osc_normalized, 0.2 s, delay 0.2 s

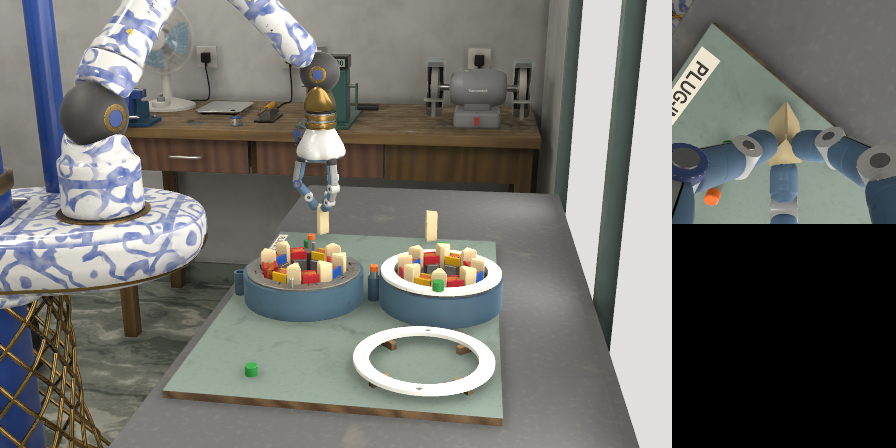R 442 143 81, 0 0 -100, 100 -1 0, 11, tips 0 -13 146, 12 8 146, -11 6 146. Base. Camera 421 -1359 528, 3 95 -31, 100 -4 -1

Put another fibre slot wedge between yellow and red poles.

[-0.021, -0.195, 0.178, 0.002, -0.003, 0.072, 1.00, 0.000, 0.000, 0.000, 0.000, 0.000, 0.000, 0.000, 0.000, 0.000, 0.000, 0.000, 0.000]
